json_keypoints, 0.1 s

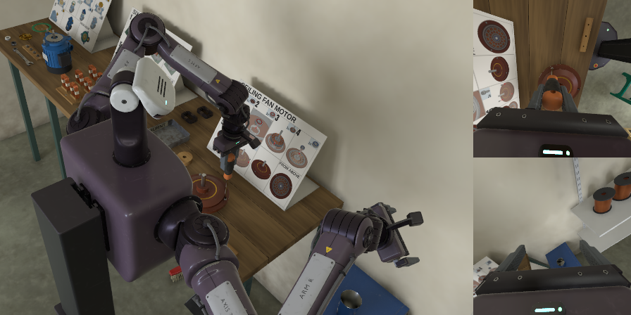R 464 -462 426, 81 -9 -57, -34 -88 -33, 110. L 463 121 206, -1 3 -100, -100 -4 1, 31. Base. Camera -334 -700 1266, 53 52 -67, 75 -65 9
{"right": {"points": [366.1, -450.3, 494.7, 485.7, -404.4, 447.6, 441.9, -518.8, 404.2]}, "left": {"points": [464.1, 117.8, 326.4, 437.3, 120.2, 206.7, 488.8, 122.1, 206.3]}, "base": [0.0, 0.0, 0.000]}

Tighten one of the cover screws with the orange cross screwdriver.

{"right": {"points": [366.5, -450.1, 494.9, 486.1, -404.3, 447.7, 442.2, -518.7, 404.4]}, "left": {"points": [462.8, 119.3, 322.9, 444.2, 129.6, 203.0, 482.8, 113.3, 202.9]}, "base": [0.0, 0.1, 0.000]}
